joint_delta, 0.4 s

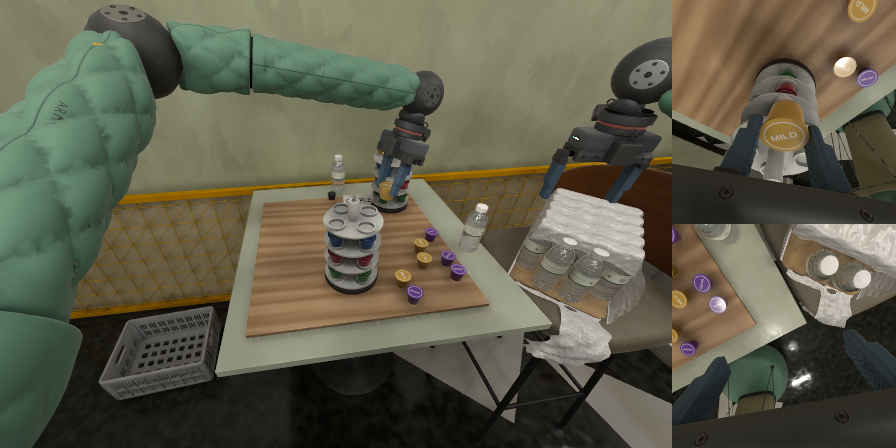R joints 101 67 -83 114 -80 104 -132, 669 -399 302, 0 0 -100, 0 -100 0, 110. L joints 113 17 -108 92 117 -96 18, 740 -34 254, -19 24 -95, -77 -63 -1, 41. Torso joints 541. Base. Camera 149 8 566, 80 11 -59, 14 -99 0

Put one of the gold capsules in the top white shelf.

L514547492549550525670497 B500500500
